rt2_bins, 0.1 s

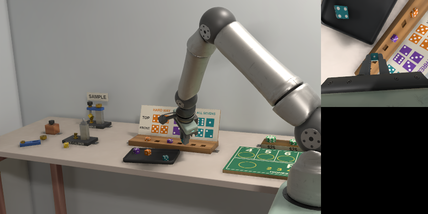R 548 -397 863, 25 -50 -83, 67 -53 52, 17. Base. Camera -42 1052 1374, 41 -88 -24, -91 -41 -5

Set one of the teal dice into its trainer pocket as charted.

0 121 122 128 147 115 111 254 128 128 128
